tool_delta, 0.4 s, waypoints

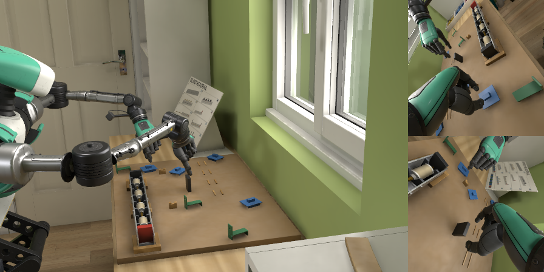R -77 585 1538, 30 95 7, -20 0 98, 31, tips 15 15 125, 15 79 125, 7 44 74, -10 41 65, -22 39 60. L -231 614 1741, 14 99 5, -41 1 91, 10, tips 15 -29 125, 16 -65 126, 6 -43 74, -10 -40 66, -22 -40 60. Base. Camera 686, -1 30 96, 100 4 0

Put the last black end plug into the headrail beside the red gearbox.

R504506509499500498499t500500500i499500500m500500500l500500500 L500500500t500500500i500500500m500500500r500500500l500500500 B500500500
